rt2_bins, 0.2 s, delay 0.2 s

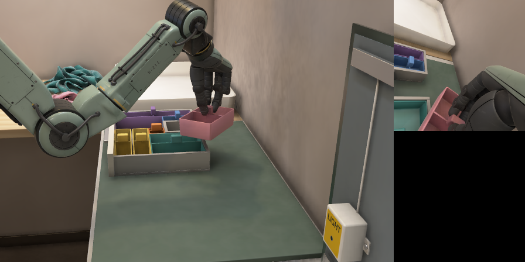R 632 264 160, 4 -2 -100, 61 79 1, 8, tips 19 39 148, 31 66 150, 8 66 150, -13 51 68. Base. Camera 437 -825 528, 14 92 -37, 99 -15 1

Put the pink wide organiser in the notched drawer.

0 109 148 128 128 126 101 255 128 128 128 128 128 128 128 128 128 128 128 128 128 128 128
